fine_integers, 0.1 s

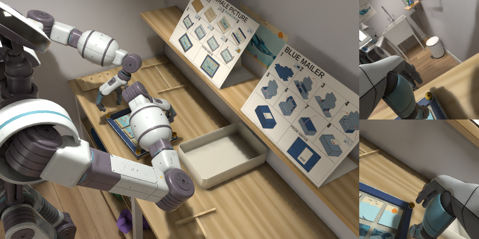R 579 117 157, 1 -1 -100, 100 -5 1, 59, tips 21 19 154, 33 98 155, 9 98 155. L 446 373 119, 0 0 -100, 100 0 0, 59, tips 21 -18 153, 33 -98 155, 9 -98 154. Base. Camera -25 -972 1342, 40 61 -68, 86 -51 5
57926,11669,15680,22692,21515,79,5879,2127,1867,15363,3348,9785,15453,880,9788,15494,44641,37337,11863,22228,22174,-26,5945,2124,-1798,15346,3348,-9801,15463,869,-9765,15447,0,0,0

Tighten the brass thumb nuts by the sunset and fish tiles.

53713,11656,16827,19246,24813,-71,5954,2144,1817,15363,3345,9823,15454,876,9787,15489,45595,37412,12893,18716,25207,-26,6023,2136,-1744,15346,3346,-9839,15465,866,-9786,15442,4,-8,-1
